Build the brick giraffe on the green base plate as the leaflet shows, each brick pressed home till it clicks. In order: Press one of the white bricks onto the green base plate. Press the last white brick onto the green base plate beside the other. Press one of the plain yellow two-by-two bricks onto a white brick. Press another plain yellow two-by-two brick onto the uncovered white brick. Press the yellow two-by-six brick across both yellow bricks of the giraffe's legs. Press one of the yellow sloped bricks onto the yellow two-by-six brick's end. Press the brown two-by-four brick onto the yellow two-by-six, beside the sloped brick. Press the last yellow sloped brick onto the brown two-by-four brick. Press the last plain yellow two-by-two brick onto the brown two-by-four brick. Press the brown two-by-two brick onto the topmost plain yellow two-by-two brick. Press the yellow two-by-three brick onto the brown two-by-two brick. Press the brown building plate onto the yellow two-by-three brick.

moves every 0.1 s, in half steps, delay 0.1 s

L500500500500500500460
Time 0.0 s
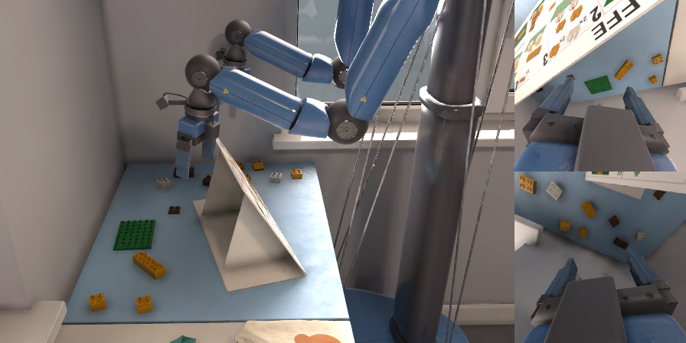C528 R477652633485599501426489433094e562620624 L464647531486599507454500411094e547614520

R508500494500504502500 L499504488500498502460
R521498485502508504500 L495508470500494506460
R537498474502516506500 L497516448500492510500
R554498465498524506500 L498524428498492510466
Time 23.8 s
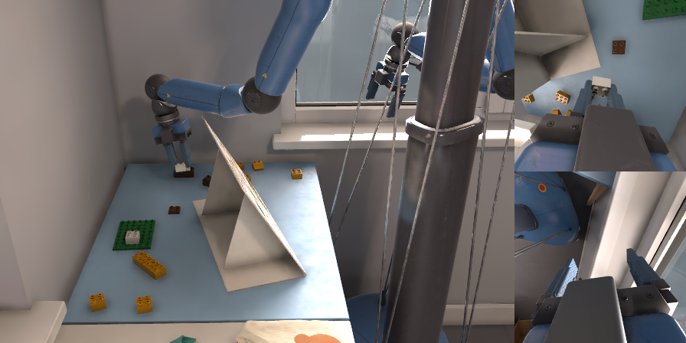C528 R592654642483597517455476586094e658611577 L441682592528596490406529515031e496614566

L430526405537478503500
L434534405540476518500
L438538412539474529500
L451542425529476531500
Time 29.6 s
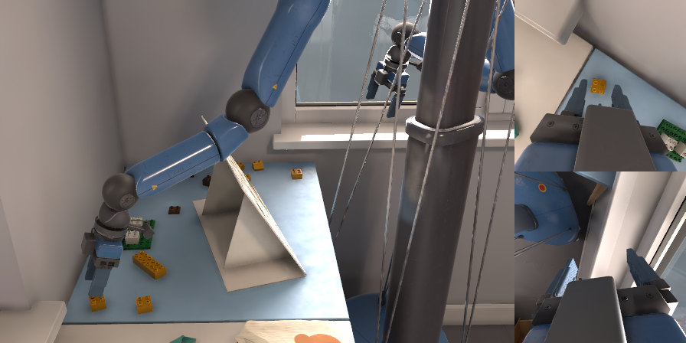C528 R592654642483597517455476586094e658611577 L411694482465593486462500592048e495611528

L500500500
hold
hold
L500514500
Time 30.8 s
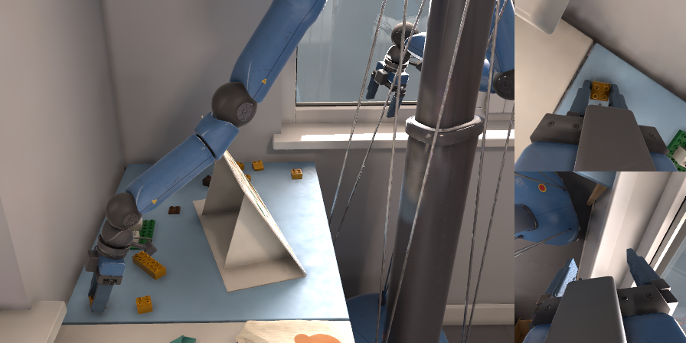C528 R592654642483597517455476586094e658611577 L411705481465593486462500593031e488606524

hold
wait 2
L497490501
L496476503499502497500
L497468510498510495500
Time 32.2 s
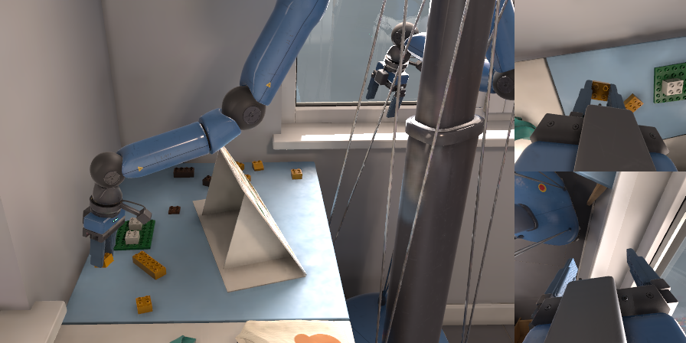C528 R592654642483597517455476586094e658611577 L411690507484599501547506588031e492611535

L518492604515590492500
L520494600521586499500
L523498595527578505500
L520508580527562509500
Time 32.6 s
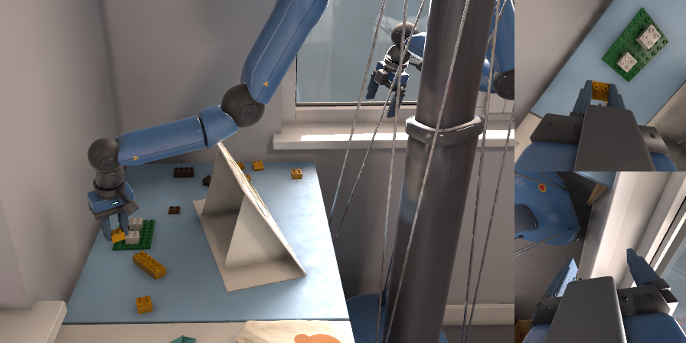C528 R592654642483597517455476586094e658611577 L415689529495598521591496540031e493613540

L515516562521546511500
L510520541515530510500
L505518525510516507500
L503516513507508504500
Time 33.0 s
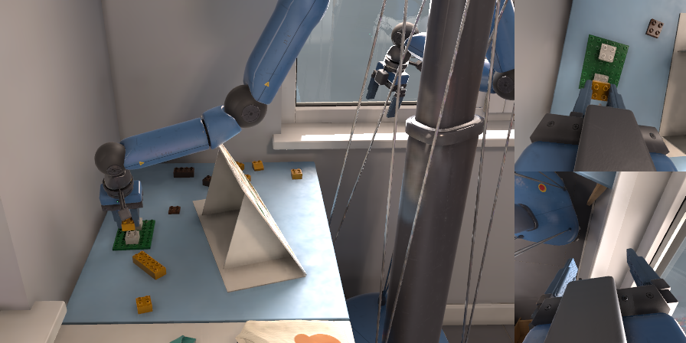C528 R592654642483597517455476586094e658611577 L418692541497593536600499509031e493613541

L503516504
hold
L500502500
hold
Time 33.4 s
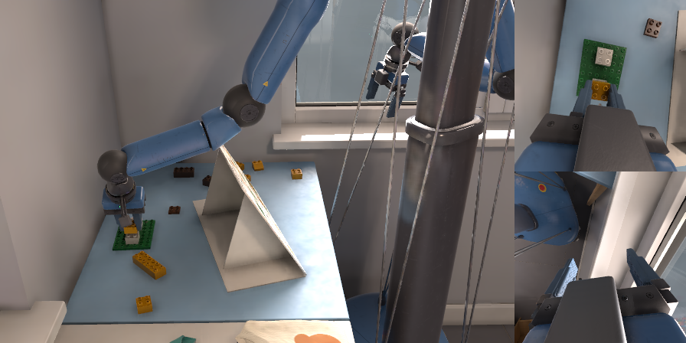C528 R592654642483597517455476586094e659611577 L419695543497593538600500507031e492613540

hold
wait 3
L500504500
L500510500
L498510499
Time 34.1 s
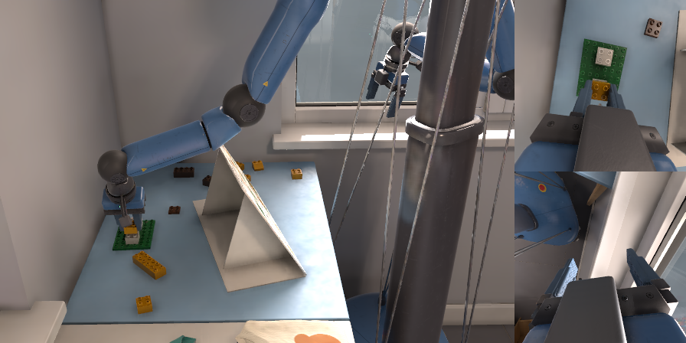C528 R592654642483597517455476586094e658611577 L419696543498593538600500507031e492612540

L498506499
L500506500
L500506500
L502510501
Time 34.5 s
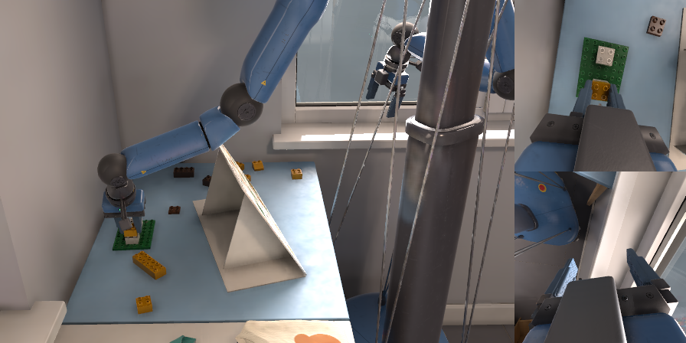C528 R592654642483597517455476586094e658611577 L418697543498593538600500507031e491612540

L502516501
L502520501
L502524501
hold
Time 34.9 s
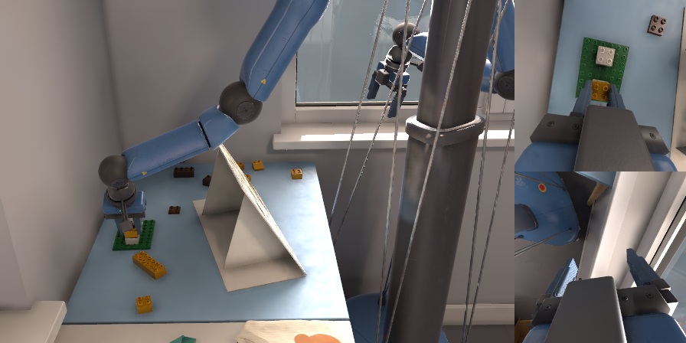C528 R593654642482597517455476586094e659611577 L419698543497592538600500507031e490611540

hold
hold
L502508501500500500510
L500500500500500500507
hold
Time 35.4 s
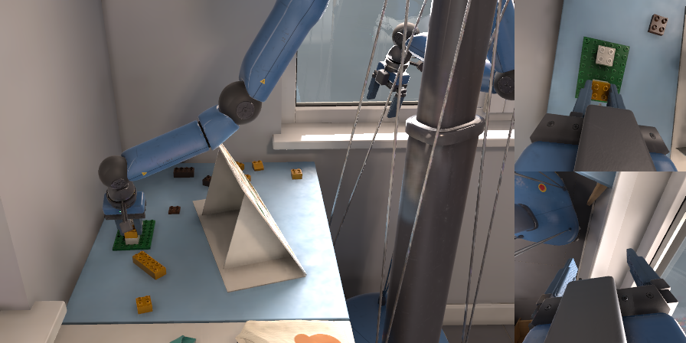C528 R593654642482597517455476586094e659611577 L419698543497592538600500507031e491611540

hold
L502498501
hold
hold
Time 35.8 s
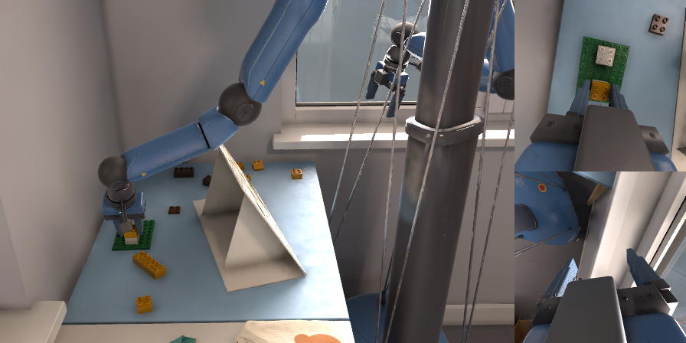C528 R592654642483597517455476586094e658611577 L418698543497593538600500507038e491611540

hold
hold
hold
hold
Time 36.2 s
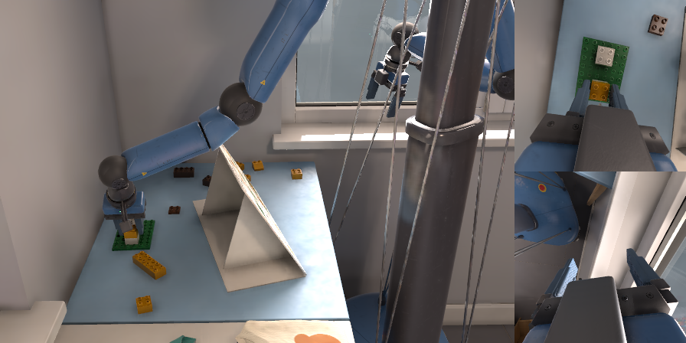C528 R592654642483597517455476586094e658611577 L418698543497593538600500507038e491611540

hold
L500484500500502500510
L499468497
L499464488496500498500
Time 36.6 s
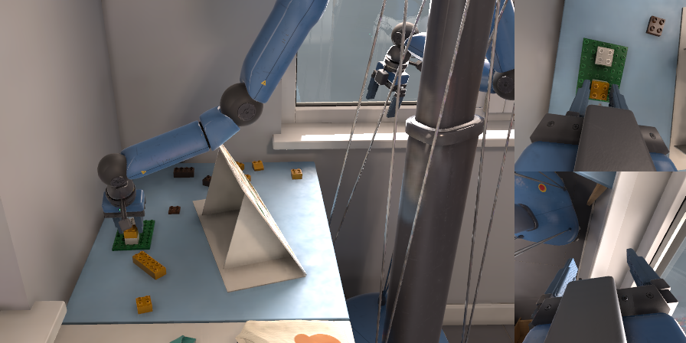C528 R592654642483597517455476586094e658611577 L418695542498593538600500506038e492612540

L500466478491500495500
L504470453483502494500
L508476428477502493500
L510486406474498493500
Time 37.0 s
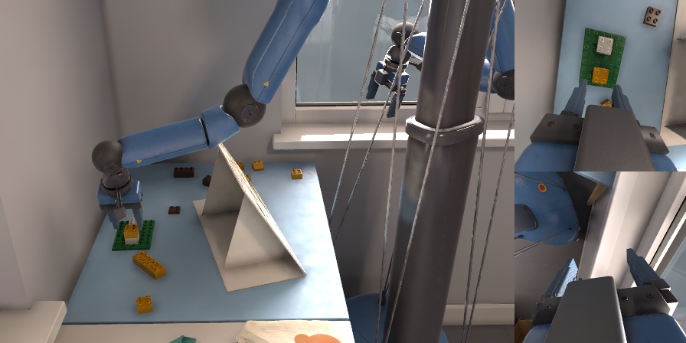C528 R592654642483597517455476586094e658611577 L419688532502596526600496506048e493612539

L516494391473492495500
L526502380475490496500
L535506376479488496500
L543510378483484498500
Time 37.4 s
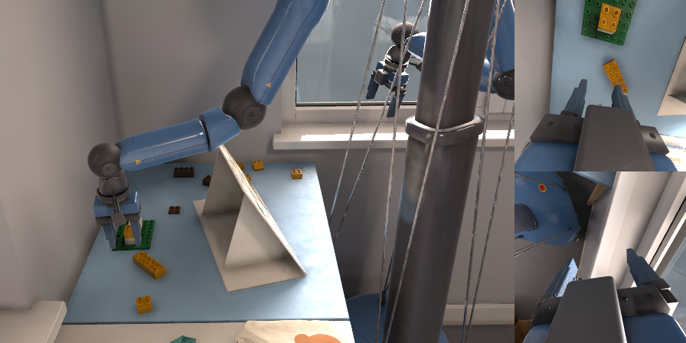C528 R592654642483597517455476586094e658611577 L425688506504600509599495514048e493612533

L545512386487482500500
L544518406490484502500
L538522425494486504500
L531522448495490504500
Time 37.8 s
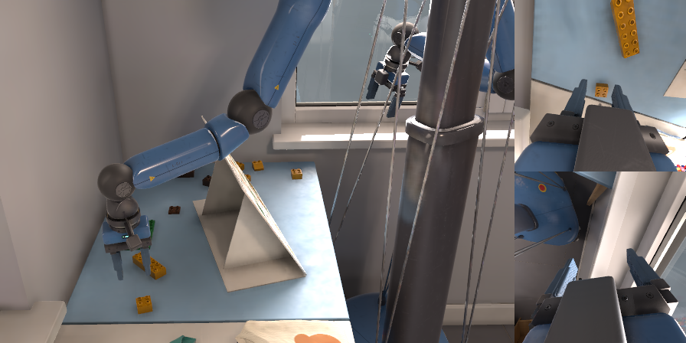C528 R592654642483597517455476586094e658611577 L434692485502600502596497526048e497611527

L520518465495494504500
L512514481496496503500
L506512492
hold
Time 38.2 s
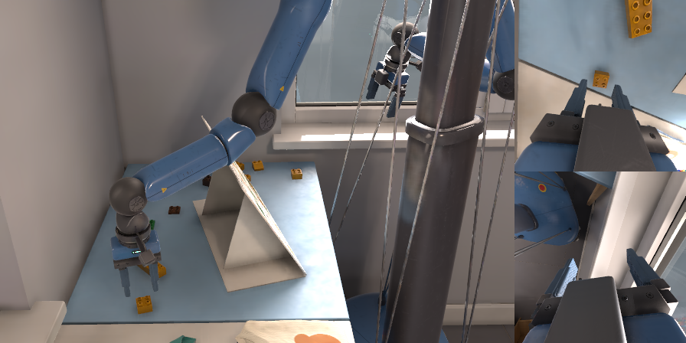C528 R592654642483597517455476586094e659611577 L437695480500600500595500530048e498612525

L500502500
hold
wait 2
L500516500
L500532500
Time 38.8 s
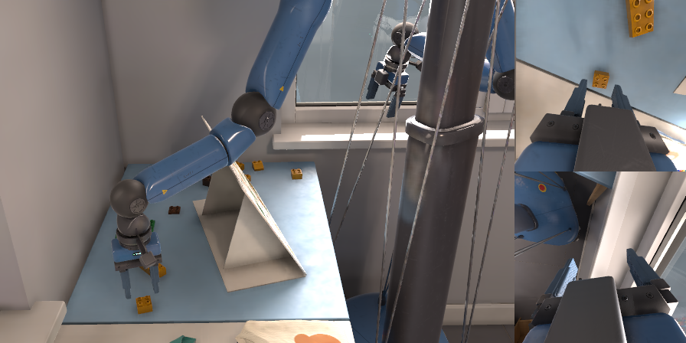C528 R592654642483597517455476586094e658611577 L437696480500600500596500530048e498611524

L500538500
L500538500500500500472
L500528500
L500516500
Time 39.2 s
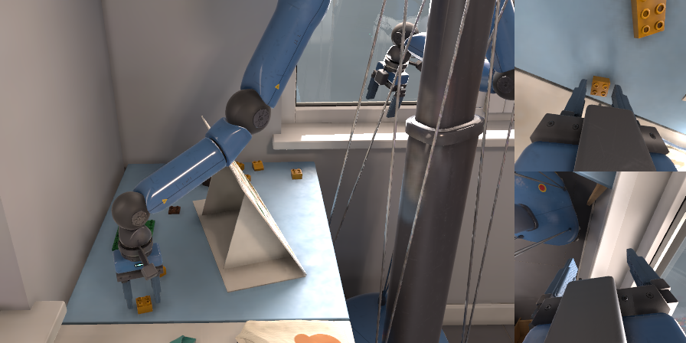C528 R592654642483597517455476586094e658611577 L437705480500600500596500530048e494608522

L500506500
hold
L500500500
L500500500500500500490
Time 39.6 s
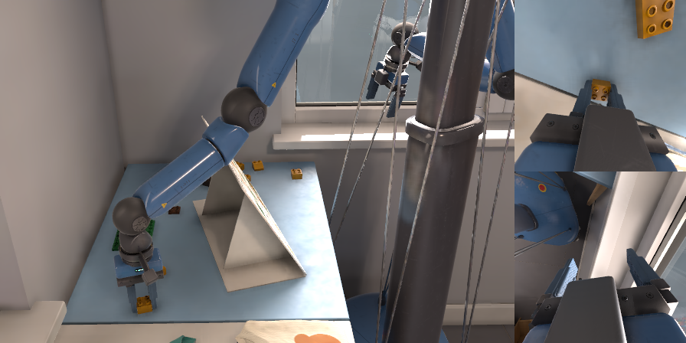C528 R592654642483597517455476586094e658611577 L437706480500600500596500530031e493607521

L500500500500500500490
L500500500500500500490
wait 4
R500494500 L500496500e501498503
R500482500e500482500 L500482500e501484503
R500466500e500466500 L500464500e503468504
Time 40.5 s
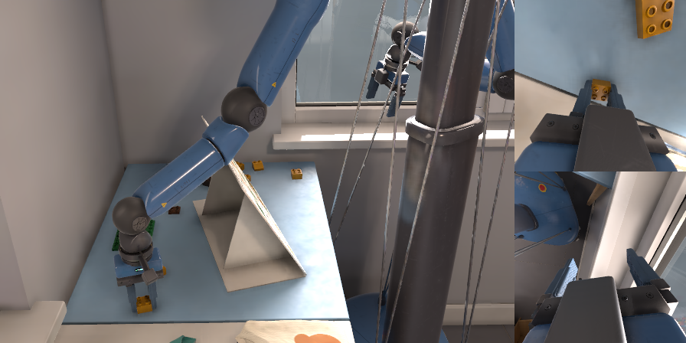C528 R592653642483597517455476586094e658611577 L437705480500600500596500530031e493607521

R500458500e500458500 L500456500e503462504
R500458500e500460500 L502458501e503462504
R500466500e501460498 L500466500e496458498
R500482500e501474498 L500482500e495472497
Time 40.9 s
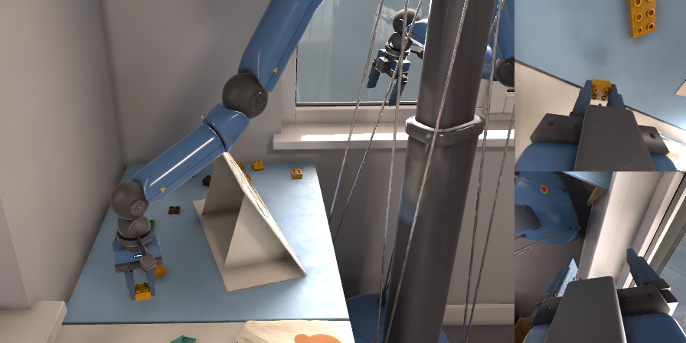C528 R592643642482597517455476586094e658601577 L437695480500600500596500530031e493598521

hold
hold
hold
hold
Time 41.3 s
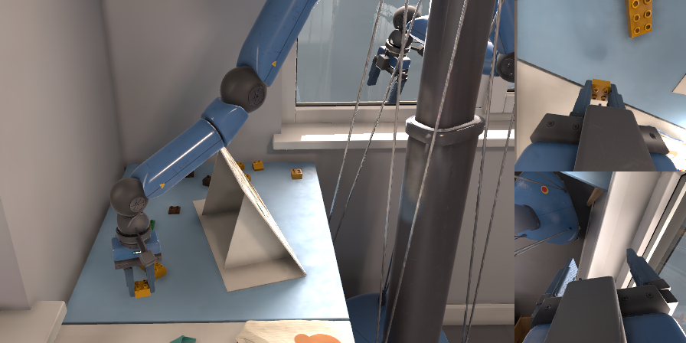C528 R592643642483597517455476586094e659600577 L437695480500600500596500530031e493596521

R502500501 L490496520498502504500
L479494541495504504500
L471492561494504508500
L464490578495506511500
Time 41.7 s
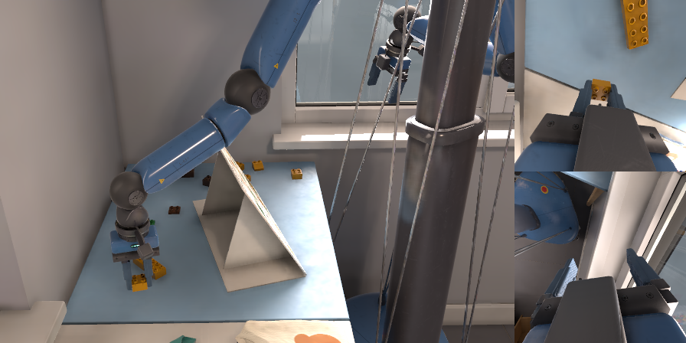C528 R592643642483597517455476586094e658600577 L433694488496600497596504527031e496601528

L461488602496508512500
L459484618496510512500
L464482627499512511500
L465482628504512506500
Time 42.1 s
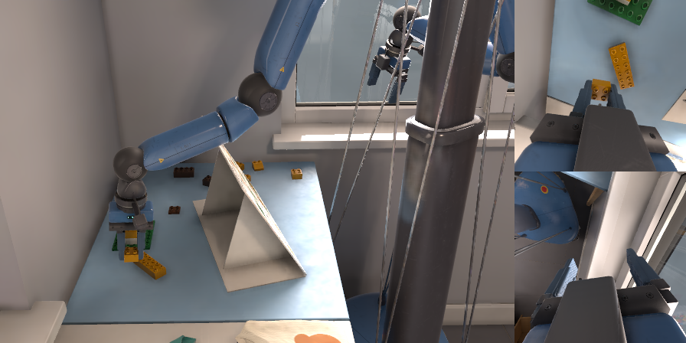C528 R592643642483597517455476586094e658600577 L425690513488599495597513520031e503606541

L468488632504512500500
L471494631505512494500
L477500623505510489500
L482506610505508487500
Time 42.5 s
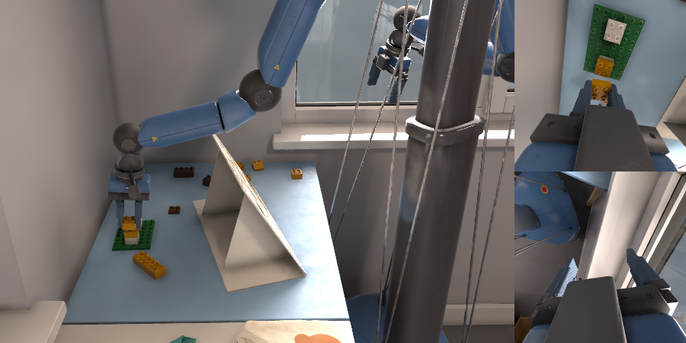C528 R593643642483597517455476586094e658600577 L418689541491600499599509512031e499605549

L489518587502508487500
L494524564501506489500
L497524541502504492500
L500520522
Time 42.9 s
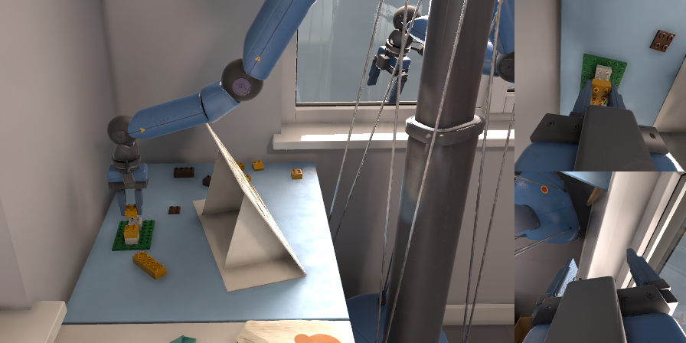C528 R592643642483597517455476586094e658600577 L417694557499600500600501507031e489600554

L502516510
L501510503500500500500
L500504500
hold
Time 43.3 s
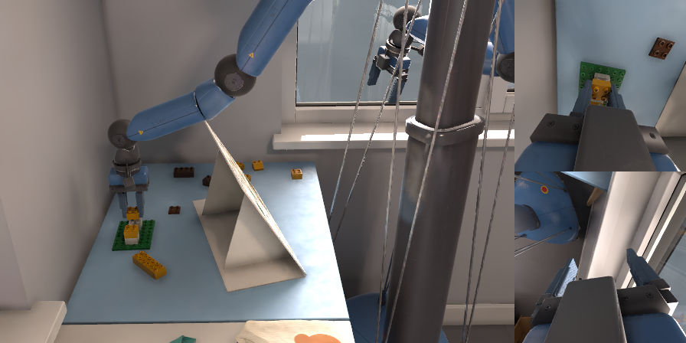C528 R592643642483597517455476586094e658600577 L417696558500600500600500507031e487599554

hold
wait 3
L502504496
L505508496
L502508496
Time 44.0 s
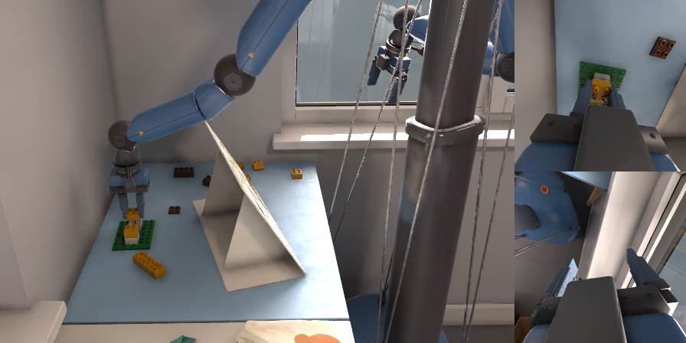C528 R592643642483597517455476586094e658600577 L417697557500600500600500507031e487599554

L501508498500502500500
L500506500
L499504502
L500508500
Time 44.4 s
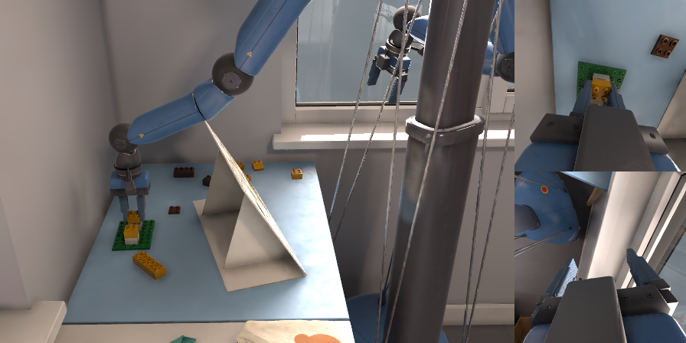C528 R593643642483597517455476586094e658600577 L417699557500600500600500506031e486598554

L500514500
L502520501
L502522501
L503524499
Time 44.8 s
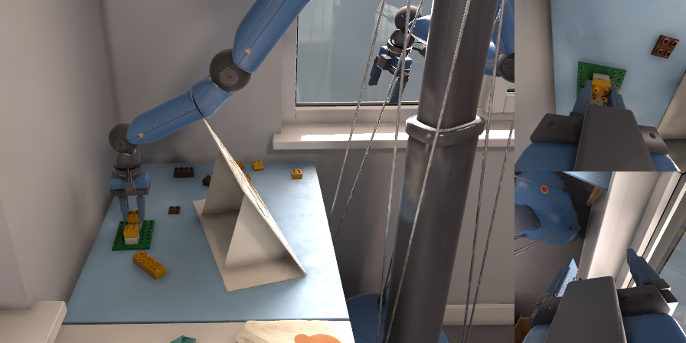C528 R593643642482597517455476586094e659600577 L417699557499600500600501506031e483597554

hold
hold
hold
hold
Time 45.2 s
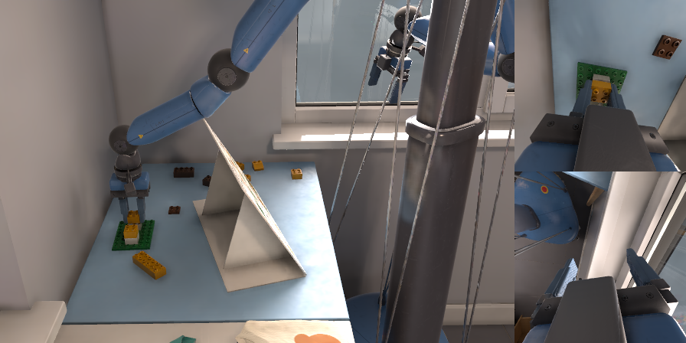C528 R593643642482597517455476586094e658600577 L417700557500600500600500506031e483597554

hold
L502508501
L502500501
L500498500
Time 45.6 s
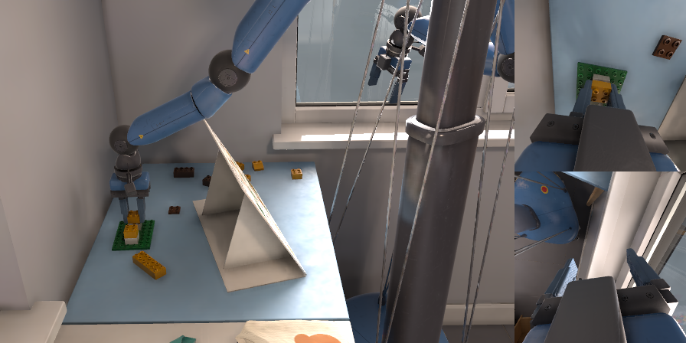C528 R593643642483597517455476586094e658600577 L417700557500600500600500506031e485598554

hold
L502498501
hold
hold
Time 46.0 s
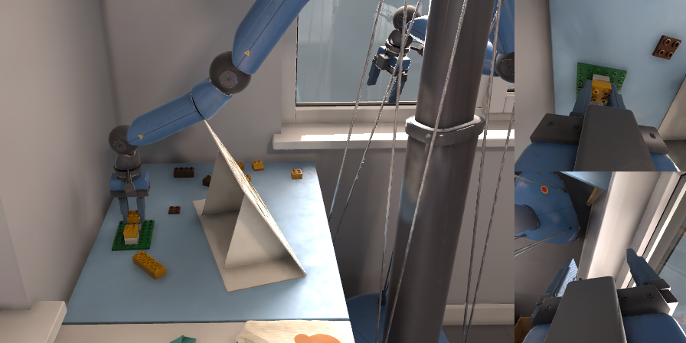C528 R593643642483597517455476586094e658600577 L417700558500600500600500506031e485598554

hold
hold
hold
hold
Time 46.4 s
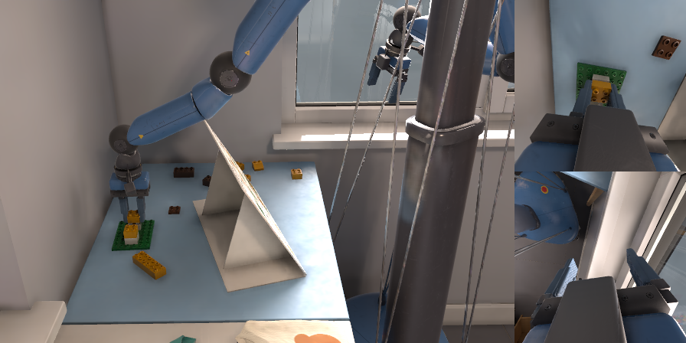C528 R592643642483597517455476586094e658600577 L417700557500600500600500506031e485598554

hold
hold
hold
hold
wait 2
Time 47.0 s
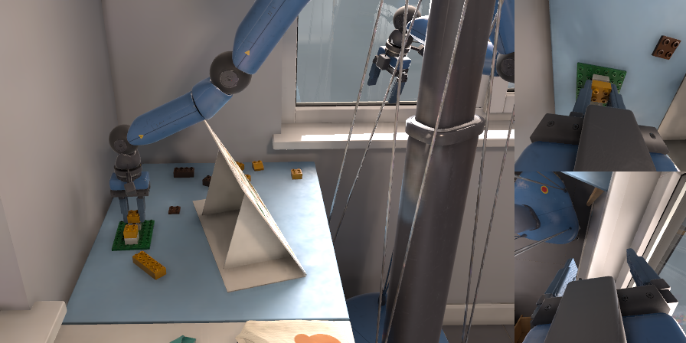C528 R592643642483597517455476586094e658600577 L417700557500600500600500506031e485598554

hold
L502490505499502497500
L508482515497504496500
L522476536496512494500
R500500500 L535472559494522490500
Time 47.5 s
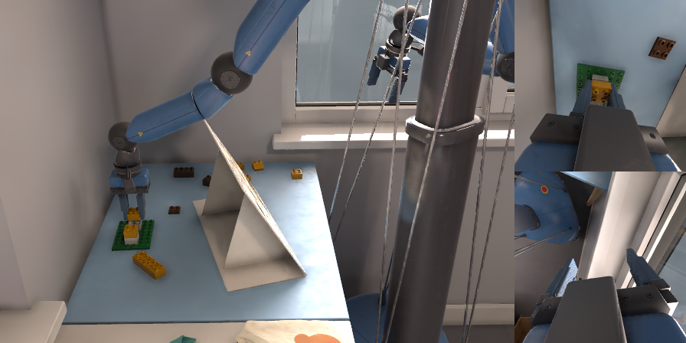C528 R592643642483597517455476586094e658600577 L419697560502600499600498503031e488600556

L550468578493530487500
L562468590492534485500
L571470597489538486500
L579474604489540486500
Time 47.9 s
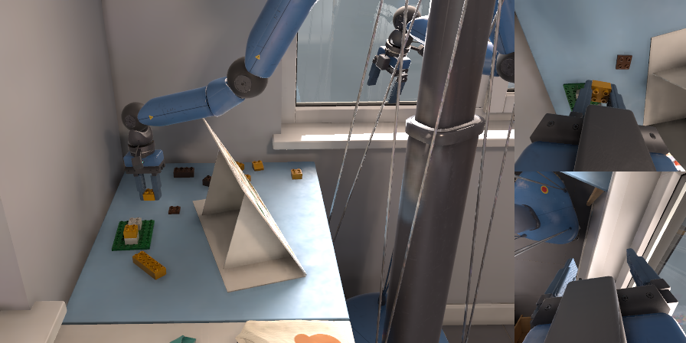C528 R592643642483597517455476586094e659600577 L430690578510599491597488480031e498604564

L586482603489544487500
L589488598488546492500
L596496592491548495500
L600502585493550501500
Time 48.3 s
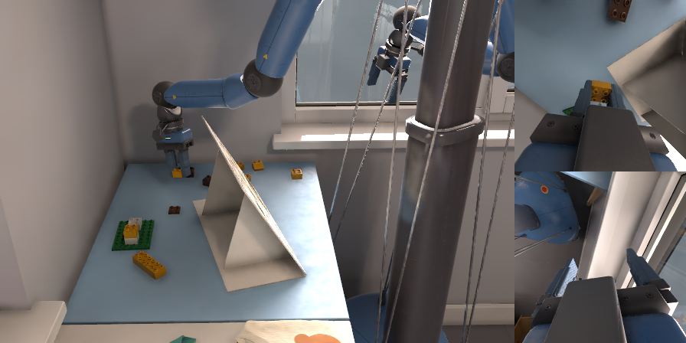C528 R592643642483597517455476586094e659600577 L449686600511597478584479450031e508606571

L607510575499548506500
L615516566504544509500
L621520553512540508500
L625522546518534505500
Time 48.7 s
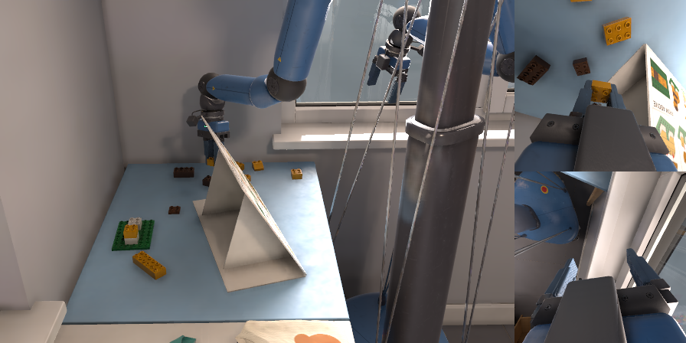C528 R592643642483597517455477586094e659600577 L474689616497597475563482424031e524610568

L627528536523524498500
L625532528525516495500
L606538516522510493500
L582540511515506492500
